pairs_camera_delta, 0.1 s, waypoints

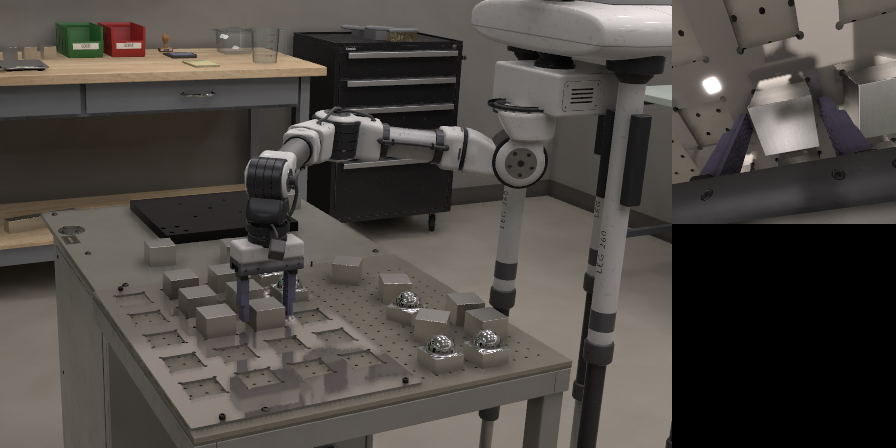R -115 142 1563, -4 96 29, -89 10 -44, 67. Base. Camera 619, 4 -96 -29

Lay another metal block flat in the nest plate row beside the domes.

position x=+0 y=+0 z=+0 rotation rx=+0.2 ry=-0.2 rz=+0.8 grip=-1 | base forward=+0 left=+0 turn_left=+0.0
